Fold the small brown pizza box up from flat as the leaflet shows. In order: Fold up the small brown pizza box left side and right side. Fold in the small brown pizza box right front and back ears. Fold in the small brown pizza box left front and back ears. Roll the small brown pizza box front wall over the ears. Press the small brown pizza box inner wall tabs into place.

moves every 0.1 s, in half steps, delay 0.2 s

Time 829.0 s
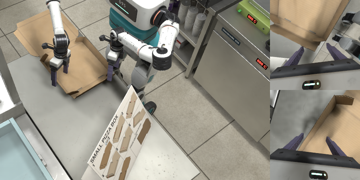C557 R435885509492598484540518590103e425797589 L506875518493597477530524592104e552785478

R526526493493454499500 L456506507493494504500
R525526496494454501500 L453504495495508503500
R523526497496460500500 L455504487496528502500
R518528500497470499500 L456502489497548504500e512492498
R513528500497480499500 L456500493496560505500
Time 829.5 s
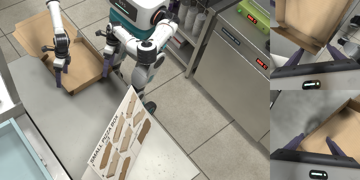C557 R440885507498598481510520598103e424799590 L497876520490594468530533589104e541785482

R510526502496488500500 L458500497495558507500
R510526502496488500500 L462500497495550507500
L466502500496548506500
L468504503499546503500
L471510501504542494500
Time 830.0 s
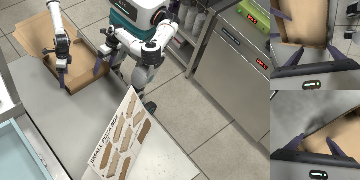C557 R441885507500598481501519598104e424799590 L491876522475594476569534564106e547784480

L474514498507534487500
L475520490511520481500
L478522484511504478500
L479524481512494476500
L482526478513488477500
